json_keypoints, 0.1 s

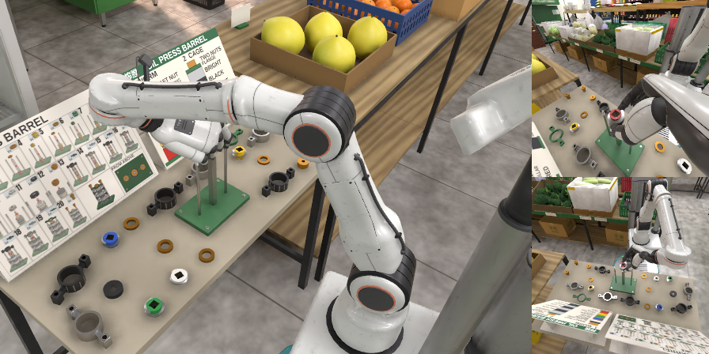R 536 -159 238, 10 -58 -81, -98 -18 0, 20, tips 21 39 176, 21 97 178, 9 64 89, -15 61 80, -31 60 72. Base. Camera 73 635 959, 27 -69 -67, -91 -41 6
{"arm": {"points": [523.9, -90.1, 335.1, 556.2, -155.7, 237.8, 516.7, -163.1, 238.0], "thumb": [21.3, 39.2, 176.4], "index": [20.9, 97.0, 177.5], "middle": [9.1, 64.3, 88.6], "ring": [-14.5, 60.9, 79.6], "little": [-31.3, 59.6, 72.3]}, "base": [0.0, 0.0, 0.000]}

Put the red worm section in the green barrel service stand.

{"arm": {"points": [526.1, -89.6, 327.3, 549.6, -157.0, 230.1, 525.1, -161.2, 230.2], "thumb": [22.3, 57.2, 171.4], "index": [23.4, 80.7, 173.6], "middle": [9.2, 64.4, 88.6], "ring": [-14.9, 61.3, 79.4], "little": [-30.7, 59.6, 72.3]}, "base": [-0.1, -0.1, 0.000]}
